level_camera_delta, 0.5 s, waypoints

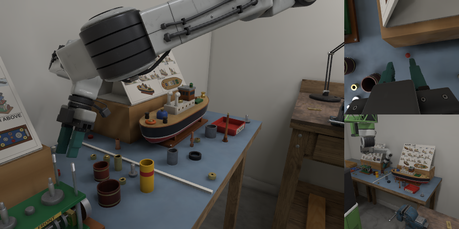R -280 306 561, -21 89 -40, -87 1 49, 34. Base. Camera 376, 1 32 95, 100 -3 0

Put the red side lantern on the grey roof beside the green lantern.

R478517503498499502500 B500500500
